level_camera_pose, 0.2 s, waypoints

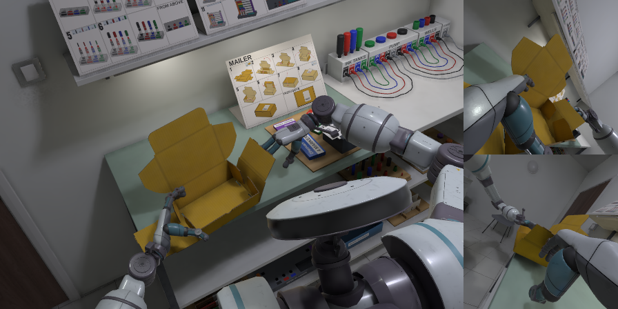R 48 990 1110, -44 88 -18, -82 -47 -33, 73, tips 21 12 153, 30 105 154, 6 105 155. L -219 982 898, 90 7 42, 41 12 -90, 119, tips 21 44 130, 30 -160 131, 3 -159 132. Base. Camera 1879, -7 64 76, 99 11 0
R512747527456588482418453467073t500500500i500500500m500500500 L445745475590507542541512410119t500500500i500500500m500500500 B500500500

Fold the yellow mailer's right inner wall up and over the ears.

R517750532456588483418453469072m499499500 L444742476591506541540506409119t500500499m502499499
